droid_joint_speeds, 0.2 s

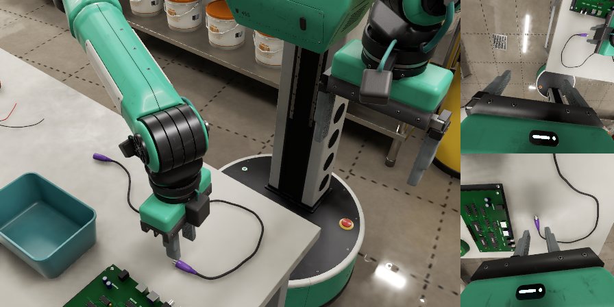R joints 89 -8 -102 61 -85 79 -29, 617 163 71, 0 0 -100, -99 -14 -1, 32. L joints -26 125 32 114 119 -78 38, 493 365 287, 0 0 -100, 0 -100 0, 110. Torso joints 598. Camera 912 478 642, -59 -45 -67, -61 79 1

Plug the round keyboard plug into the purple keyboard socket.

[-0.13, -0.04, -0.07, -0.09, -0.07, -0.10, -0.03, 0.71, 0.00, 0.00, 0.00, 0.00, 0.00, 0.00, 0.00, 0.00, 0.000]
